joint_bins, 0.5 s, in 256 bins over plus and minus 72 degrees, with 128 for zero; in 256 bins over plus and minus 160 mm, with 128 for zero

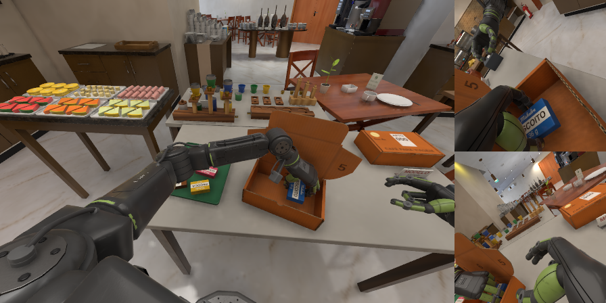R joints 40 69 -47 89 148 -37 -2, 529 -270 953, 2 95 -31, 100 -2 1, 52, tips 15 13 124, 24 81 125, 6 80 125, -10 40 66, -21 39 59. L joints 66 18 -69 83 77 -63 -34, 513 -45 850, 16 1 -99, -4 100 0, 49, tips 15 -13 124, 23 -77 125, 6 -77 125, -10 -43 56, -22 -42 51. Torso joints 364. Base. Head 25 42. Camera 99 33 1340, 67 31 -67, 42 -91 0

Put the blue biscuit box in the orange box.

128 128 128 128 128 128 128 137 128 128 128 128 128 128 128 128 128 128 128 128 128 128 128 125 128 127 126 126 131 125 91 128 129 128 128 128 128 128 128 128 128 128 128 128 128 128 128 128 128 128 128 128
